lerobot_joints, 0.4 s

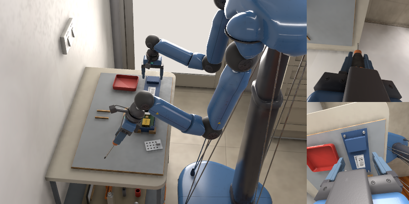R joints 23 -1 105 0 -104 72, 399 -351 83, 0 0 -100, -100 8 0, 86. L joints 6 6 123 0 -100 167, 529 261 248, 48 5 -88, 10 99 11, 33. Torso joints 766. Base. Camera 376 1392 1468, 1 -74 -67, -100 -1 0
{"right_j1.pos": 22.8, "right_j2.pos": -1.3, "right_j3.pos": 105.2, "right_j4.pos": -0.3, "right_j5.pos": -103.7, "right_j6.pos": 72.0, "right_grip.pos": 92, "left_j1.pos": 5.8, "left_j2.pos": 5.9, "left_j3.pos": 123.1, "left_j4.pos": 0.0, "left_j5.pos": -100.2, "left_j6.pos": 166.6, "left_grip.pos": 35, "t1.pos": 765.8, "forward.pos": 0.0, "left.pos": 0.0, "turn_left.pos": 0.0}

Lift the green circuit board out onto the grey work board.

{"right_j1.pos": 7.6, "right_j2.pos": -3.7, "right_j3.pos": 108.2, "right_j4.pos": -0.1, "right_j5.pos": -104.5, "right_j6.pos": 87.3, "right_grip.pos": 47, "left_j1.pos": 5.8, "left_j2.pos": 5.9, "left_j3.pos": 123.1, "left_j4.pos": 0.0, "left_j5.pos": -100.2, "left_j6.pos": 166.6, "left_grip.pos": 0, "t1.pos": 765.8, "forward.pos": 0.1, "left.pos": -0.1, "turn_left.pos": 0.0}
